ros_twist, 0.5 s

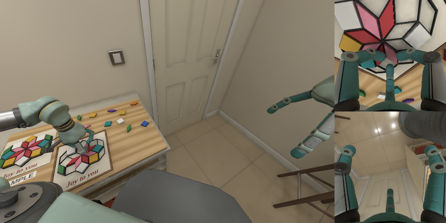R 361 -254 298, 0 0 -100, 0 100 0, 142, tips 0 -82 147, 71 41 147, -71 41 147. L 267 482 32, 0 0 -100, -39 92 0, 24, tips 0 22 133, 18 -9 132, -15 -10 132. Base. Camera 104 24 523, 71 20 -68, 27 -96 0

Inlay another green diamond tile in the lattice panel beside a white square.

right_twist: {linear: {x: 0.000, y: 0.000, z: 0.000}, angular: {x: 0.00, y: 0.00, z: 0.00}}
right_gripper: {position: 0.142}
right_thumb: {thumb_x: 0.000, thumb_y: 0.000, thumb_z: 0.000}
right_index: {index_x: 0.000, index_y: 0.000, index_z: 0.000}
right_middle: {middle_x: 0.000, middle_y: 0.000, middle_z: 0.000}
left_twist: {linear: {x: 0.104, y: 0.135, z: 0.039}, angular: {x: 0.00, y: 0.00, z: 0.35}}
left_gripper: {position: 0.043}
left_thumb: {thumb_x: 0.000, thumb_y: 0.014, thumb_z: -0.002}
left_index: {index_x: 0.013, index_y: -0.008, index_z: 0.000}
left_middle: {middle_x: -0.017, middle_y: -0.007, middle_z: 0.002}
cmd_vel: {linear: {x: 0.000, y: 0.000}, angular: {z: 0.000}}
